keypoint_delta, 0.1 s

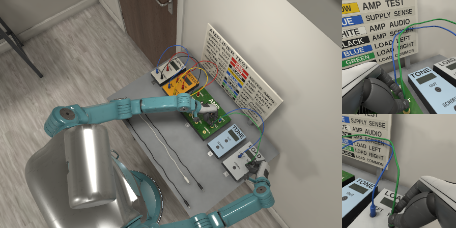R 369 1261 241, -34 84 41, 77 0 64, 0, tips 15 35 125, 17 50 125, 6 44 71. L 207 1262 446, 29 85 -44, -83 0 -55, 0, tips 15 -38 124, 16 -54 125, 6 -44 70. Base. Camera 1348, 0 93 36, 100 0 0

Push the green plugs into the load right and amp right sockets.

R499513499497500497503500503t501514496i501491496m500500498 L499513500500500500500500500t500495499i501505499m500500497 B500500500
